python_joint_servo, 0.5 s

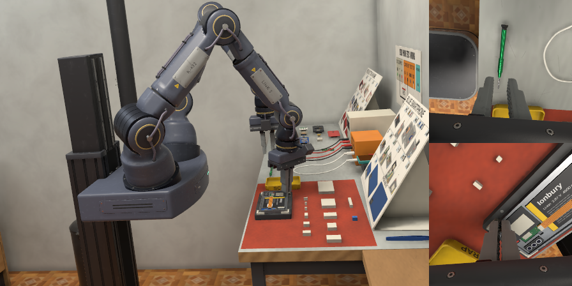R joints -37 56 -21 100 9 37 60, 424 -14 815, -9 9 -99, -69 -73 0, 3. L joints 21 24 19 124 -46 41 -56, 362 242 870, 1 1 -100, 100 -1 0, 17. Torso joints 507. Base. Camera 486 -1441 1286, -18 96 -22, 98 16 -10
right.servo_j([-0.645, 0.970, -0.365, 1.746, 0.154, 0.652, 1.046])
right.gripper.move(0.003)
left.servo_j([0.367, 0.425, 0.338, 2.171, -0.809, 0.712, -0.973])
left.gripper.move(0.017)
torso.move(0.507)
base.move(0.000, 0.000, 0.000)

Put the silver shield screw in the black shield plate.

right.servo_j([-0.685, 0.982, -0.391, 1.759, 0.141, 0.625, 1.076])
right.gripper.move(0.006)
left.servo_j([0.367, 0.424, 0.339, 2.171, -0.808, 0.713, -0.974])
